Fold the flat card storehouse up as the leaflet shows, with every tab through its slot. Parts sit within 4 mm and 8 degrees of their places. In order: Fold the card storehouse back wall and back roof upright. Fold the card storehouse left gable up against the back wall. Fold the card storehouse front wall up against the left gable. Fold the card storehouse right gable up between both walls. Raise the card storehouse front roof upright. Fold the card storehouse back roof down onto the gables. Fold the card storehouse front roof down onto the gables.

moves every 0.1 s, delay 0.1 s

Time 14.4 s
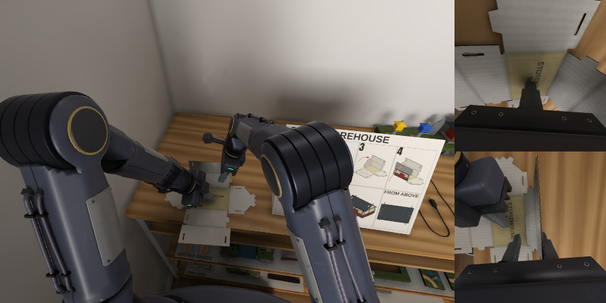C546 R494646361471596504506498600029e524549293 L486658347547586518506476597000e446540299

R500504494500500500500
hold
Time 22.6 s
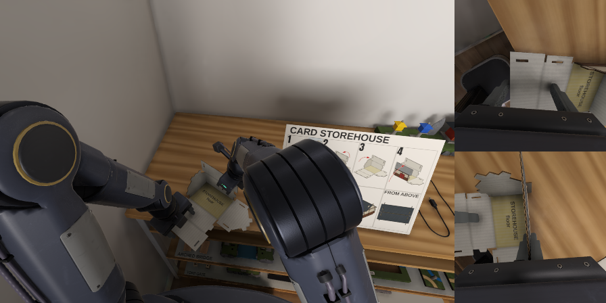C546 R500648350478596520562498578002e517543277 L464661325513598516560479577079e447533283

L502482503499501499500
L503472505498501497500
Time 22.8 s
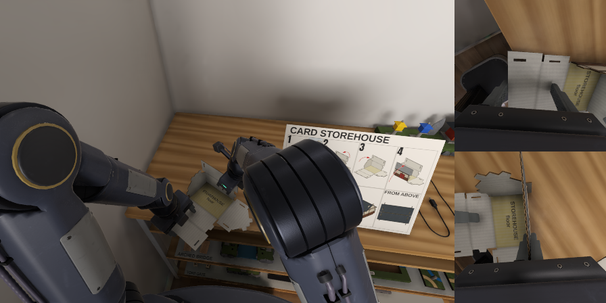C546 R500648351479596520562498578002e517543277 L464659326513598516561479577080e448532282

L505466508497501496500
L508463513496501496500
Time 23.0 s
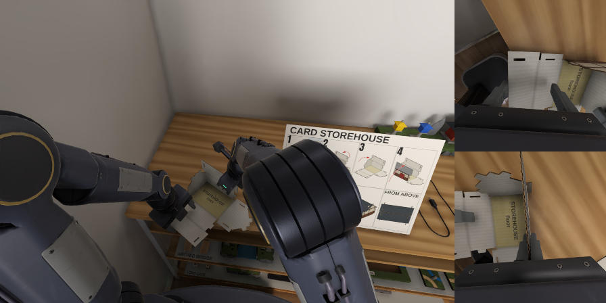C546 R500648351479596520563497578002e517543277 L465652327516598514561479577080e446531277

L510465517495501496500
L511471520493501497500
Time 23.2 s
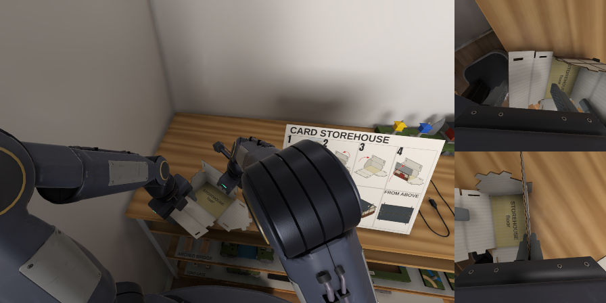C546 R500648351479596520563497578002e517543277 L467645330518598510561480577080e443530273

L512480520491501498500
L513492520489501500500
